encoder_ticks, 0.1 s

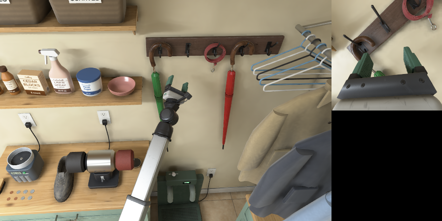R joints 25 118 257 253 75 -6 143, 930 -451 637, 85 -29 44, -2 -86 -51, 74. Camera 31 -322 1303, 72 -6 -69, -6 -100 2
2337,3393,257,253,2896,1977,3680,74

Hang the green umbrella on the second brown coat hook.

2339,3398,254,251,2801,1896,3699,74
